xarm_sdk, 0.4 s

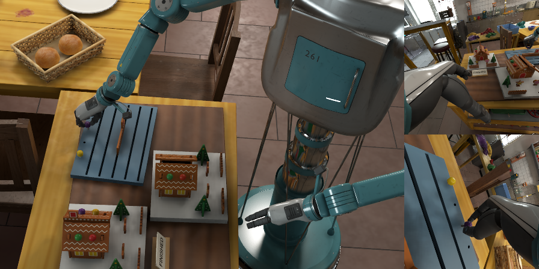R 359 -647 56, -21 -21 -95, 76 -65 -2, 4, tips 15 34 124, 15 62 125, 7 43 68. L 499 45 242, -30 -40 -87, -79 61 -1, 96, tips 15 12 123, 21 -106 124, 4 -106 125. Base. Camera 1497 279 1624, -61 -28 -74, -49 87 8
right.set_servo_cartesian([358.8, -646.7, 55.8, -178.7, 17.4, 49.5])
right.set_gripper_position(37)
right.move_thumb(14.8, 33.7, 124.4)
right.move_index(15.3, 62.3, 125.2)
right.move_middle(6.7, 43.4, 68.4)
left.set_servo_cartesian([498.7, 44.9, 241.6, -179.6, -30.0, -128.1])
left.set_gripper_position(850)
left.move_thumb(15.1, 12.0, 123.1)
left.move_index(21.2, -105.6, 124.2)
left.move_middle(4.1, -106.2, 125.3)
base.move(0.0, 0.0, 0.0)

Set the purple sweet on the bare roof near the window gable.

right.set_servo_cartesian([357.7, -600.0, 92.6, -180.6, 14.4, 50.6])
right.set_gripper_position(0)
right.move_thumb(15.4, 42.6, 121.3)
right.move_index(16.3, 53.8, 122.9)
right.move_middle(6.7, 43.5, 64.5)
left.set_servo_cartesian([498.8, 45.1, 241.5, -179.6, -30.0, -128.1])
base.move(-0.1, 0.0, 0.0)
